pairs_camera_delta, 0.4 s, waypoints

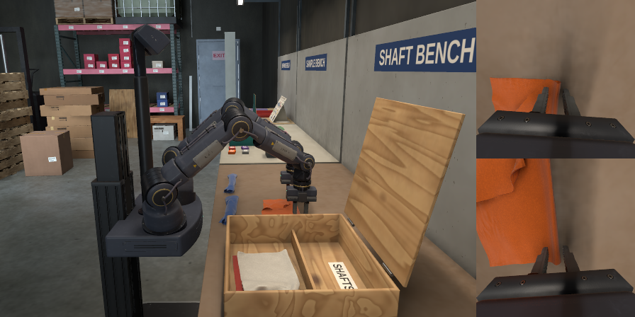R 240 228 1445, -1 97 23, 100 2 -3, 28. L 242 177 1656, 0 97 23, 100 1 -1, 28. Base. Camera 1374, -1 -97 -23

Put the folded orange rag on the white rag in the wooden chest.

R: position x=-1 y=+3 z=+1 rotation rx=+0.0 ry=+0.0 rz=+0.2 grip=-8 | L: position x=-1 y=+3 z=+1 rotation rx=+0.0 ry=+0.0 rz=+0.1 grip=-8 | base forward=+0 left=+0 turn_left=+0.0
